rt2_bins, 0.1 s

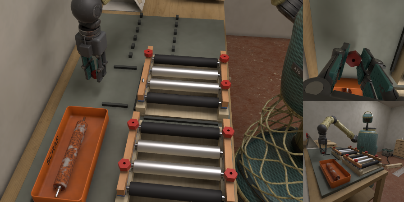R 846 -198 108, 1 0 -100, -78 63 0, 27. Base. Camera 977 692 814, -25 -68 -69, -94 34 0

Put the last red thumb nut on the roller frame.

0 128 128 139 128 128 159 253 128 128 128
